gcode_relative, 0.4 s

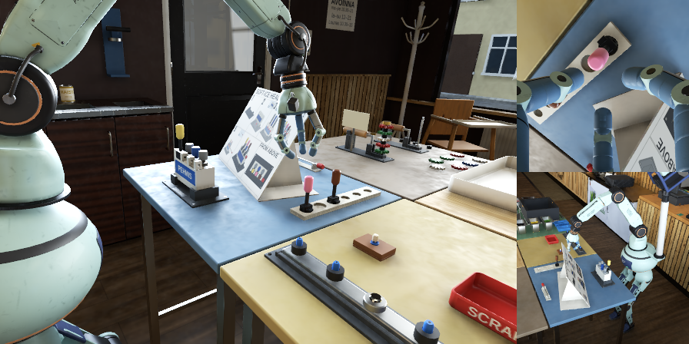R 496 -175 164, 6 -22 -97, -13 97 -22, 39, tips 0 -27 146, 24 14 146, -24 14 146. Base. Camera -114 -675 378, 65 69 -33, 74 -67 4

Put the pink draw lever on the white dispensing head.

G91 G1 X7.2 Y-15.9 Z-32.0 A-0.1 B-0.2 C-3.7 S39.9
